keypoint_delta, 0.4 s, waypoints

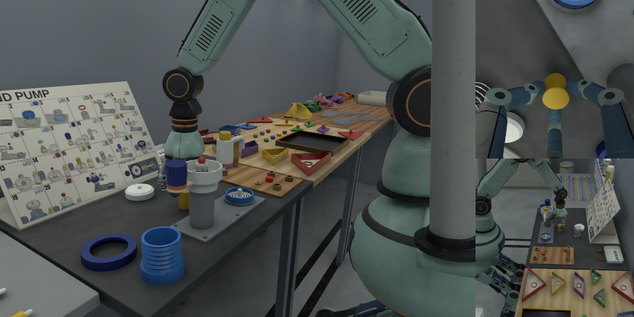R -113 332 749, 0 100 0, -12 0 -99, 31, tips 0 -22 147, 21 13 147, -21 12 147. Base. Camera 376, 1 31 95, 100 -4 0

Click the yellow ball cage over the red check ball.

R500428500504500503496500496t500541469i454473451m546473453
